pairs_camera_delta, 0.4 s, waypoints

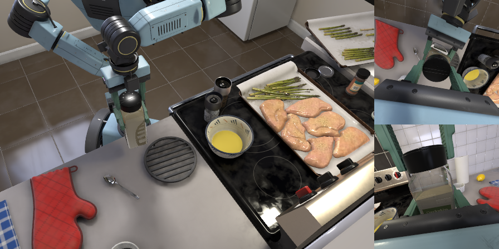R -154 -8 877, 38 75 -55, -92 28 -26, 63. L -158 -68 825, -6 60 80, 86 -38 35, 62. Camera 890, 4 -61 -79

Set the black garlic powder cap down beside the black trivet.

R: position x=-2 y=-2 z=+0 rotation rx=+0.0 ry=+0.1 rz=+0.1 grip=-10 | L: position x=+3 y=+0 z=-2 rotation rx=+1.7 ry=-27.5 rz=-38.1 grip=-10
